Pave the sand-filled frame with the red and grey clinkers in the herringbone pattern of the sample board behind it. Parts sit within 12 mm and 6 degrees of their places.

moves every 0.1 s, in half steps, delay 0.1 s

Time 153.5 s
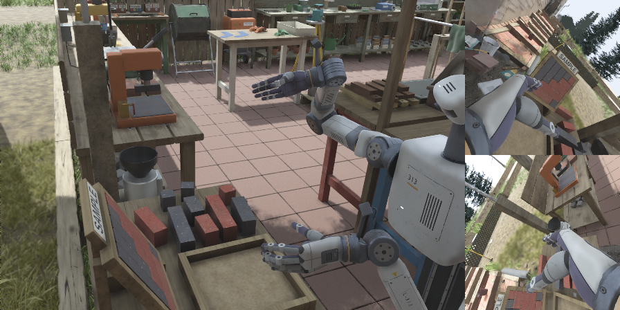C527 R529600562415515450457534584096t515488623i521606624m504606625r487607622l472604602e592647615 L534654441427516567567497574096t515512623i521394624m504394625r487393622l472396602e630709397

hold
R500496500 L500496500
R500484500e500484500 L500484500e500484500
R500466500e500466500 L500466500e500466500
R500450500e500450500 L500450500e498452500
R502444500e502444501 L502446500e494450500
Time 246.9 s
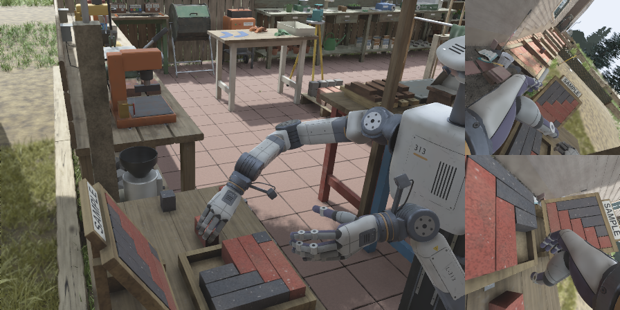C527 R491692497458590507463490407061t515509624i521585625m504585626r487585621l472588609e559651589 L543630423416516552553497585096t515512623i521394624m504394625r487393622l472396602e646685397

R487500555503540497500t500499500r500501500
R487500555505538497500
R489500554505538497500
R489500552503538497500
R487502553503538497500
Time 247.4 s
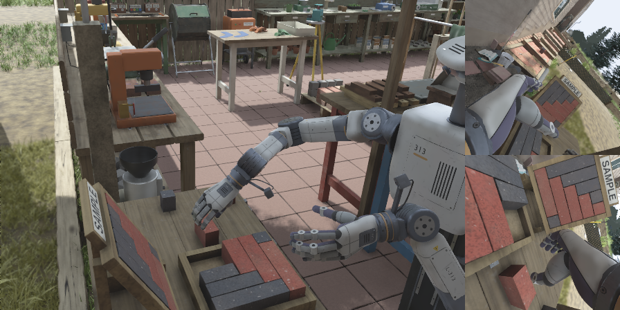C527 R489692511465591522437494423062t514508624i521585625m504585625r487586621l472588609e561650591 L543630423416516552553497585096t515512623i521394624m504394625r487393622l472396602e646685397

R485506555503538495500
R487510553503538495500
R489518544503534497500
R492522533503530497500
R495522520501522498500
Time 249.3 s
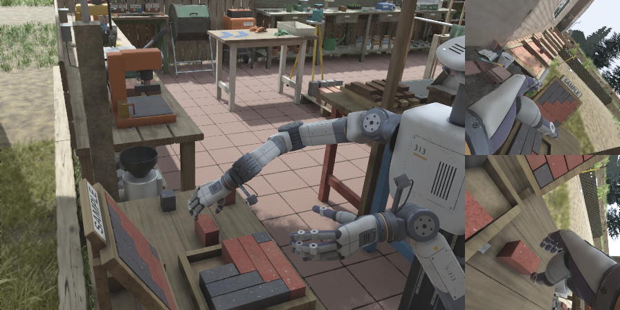C527 R485698527483591537409500458062t514508624i521585625m504585625r487586621l472588609e561654589 L543630423416516552553497585096t515512623i521394624m504394625r487393622l472396602e646685397

R500540500
R500540500
R502534500
R500524500t501501500i499499500r501498500l500498500
R500514500t501507500i499496500m500498500
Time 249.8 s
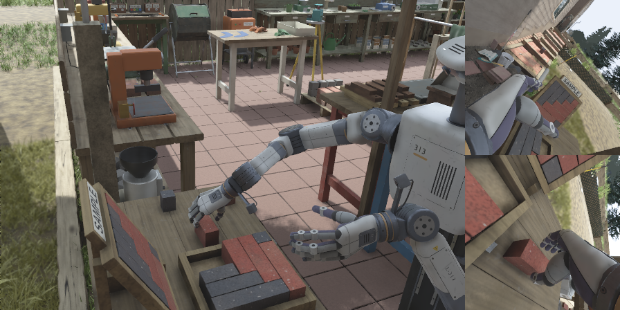C527 R485707527483591537409500458062t515508624i521585625m504585625r487586621l472588609e562658588 L543630423416516552553497585096t515512623i521394624m504394625r487393622l472396602e646685397

R500510500t500501500i500499500m500499500r500498500
Rt500509500i500496500m500497500
Rt500499500i501500500m500499500
Rt500498500
R500500500t500499500i500489500m500489500r500488500l500488500
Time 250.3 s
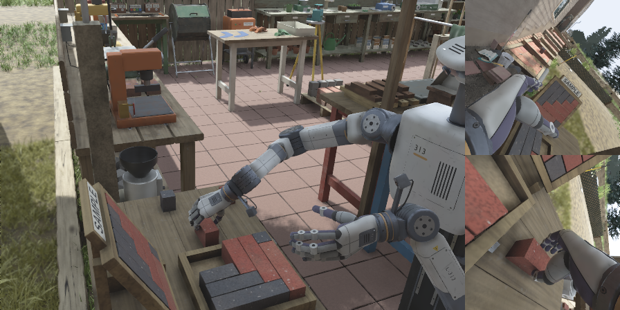C527 R485709527483591537409500458053t515514624i521582625m504583626r487584621l472586609e563658588 L543630423416516552553497585096t515512623i521394624m504394625r487393622l472396602e646685397

Rt500499500m500488500
Ri500489500m500488500r500489500l500489500
Rt501511499i500498499m500501499r500499500l500499500
Rt502530495i499491498m500499498l500502500
Rt504544487i499483495m500494497
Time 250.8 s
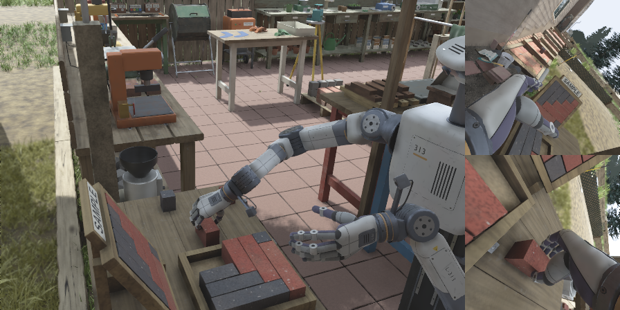C527 R485709527483591537409500458047t515512624i521574626m504574626r487572622l472573609e562658588 L543630423416516552553497585096t515512623i521394624m504394625r487393622l472396602e646685397

R500490500t504543485i499479494m501490496
R498472499t504543484i499473492m501484496r500497500l500497500
R496442499i499471492r500496500l500496500
R500412498i499470491m500482495r500496500
R505392486r501493498e479468497
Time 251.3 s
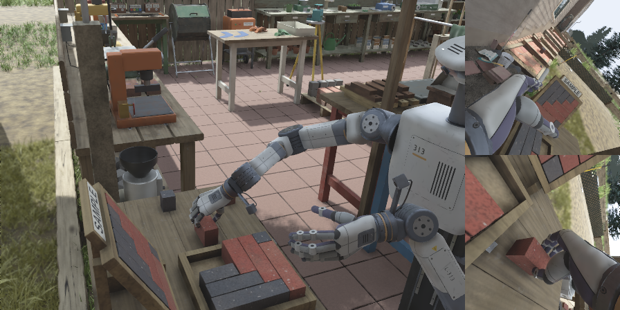C527 R485703527483591537409500458044t516519624i521577625m504577626r487571622l472572609e561655589 L542631423416517552553496585096t515512623i521394624m504394625r487393622l472396602e646685397

R512390464500502500500i499471492r501493498e469482477
R515408436
R521438406502504500500t502541485i500472492m501484495r500499500
R525468388502504500500t502540485r500503501
R528484382500504500500
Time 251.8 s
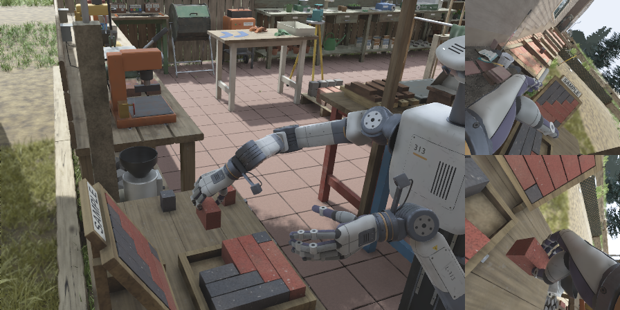C527 R488683516484591537409500460044t516518624i520577625m504577625r488564620l472572609e554655580 L543630424416516552552497585096t515512623i521394624m504394625r487393622l472396602e646685397

R527492388500504500500t501539486i499473493
R527494396r500499500
R522496416500502500500
R516496440t501538487i499474493m500485496
R510496465r500501500
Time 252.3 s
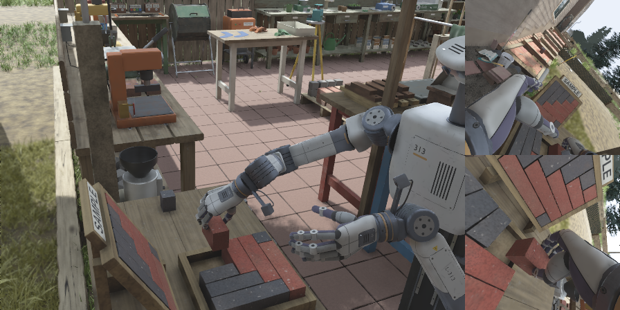C527 R494681488485591538407501462044t516518624i521577625m504577626r488566621l472572609e547664552 L543630423416516552552496585096t515512623i521394624m504394625r487393622l472396602e646685397

R506496482t501537488r500502501
R504496493
hold
hold
hold
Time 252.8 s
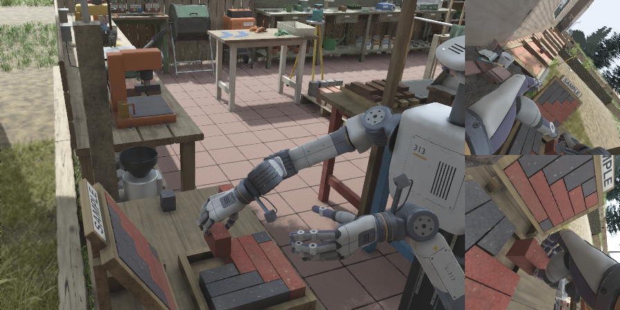C527 R495681484485591538407501462044t515518624i521577625m504577626r488568622l472572609e546664550 L543630423416516552553497585096t515512623i521394624m504394625r487393622l472396602e646685397

R502494500500502502500
hold
hold
Rt501536488i499475494r500501500
hold
hold
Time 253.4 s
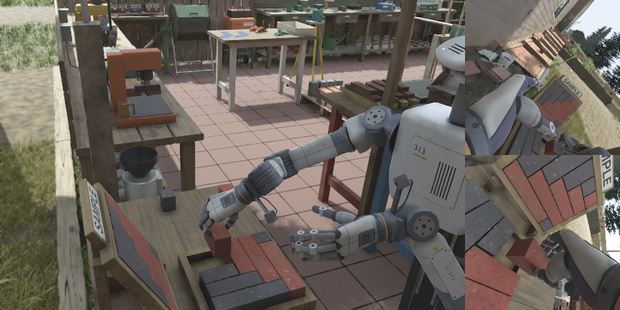C527 R495681484485591538407500463044t515518624i521577626m504577626r488568622l472572609e546664550 L543630423416516552553497585096t515512623i521394624m504394625r487393622l472396602e646685397

R498512499503498495500r500499499
R493530498506496490500
R494550493507498488500
R495556489505500488500r500498500e503510487
R497554488503500489500e503508487
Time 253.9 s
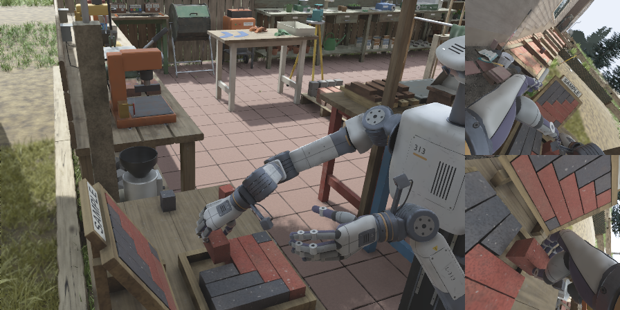C527 R494690483491590542408509462044t515518624i521577626m504577626r488567621l472572609e547666548 L543630423416516552552497585096t515512623i521394624m504394625r487393622l472396602e646685397

R497542495504500491500
R500536498504500491500t501535489i499476494m500486496r500503501
R504534499504500493500
R504526501501500496500
R504518501
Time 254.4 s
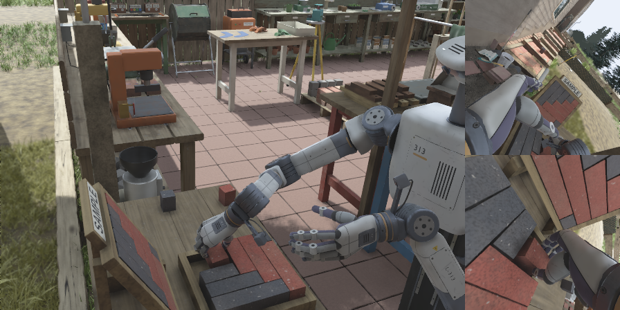C527 R494700482498589545409516463044t515518624i521577626m504577626r488568621l472572609e548667546 L543630423416516552553497585096t515512623i521394624m504394625r487393622l472396602e646685397

R502510501i500475494m501485496r500499499
R502506501
R502502500
Ri499476494m500486496r500498500
hold
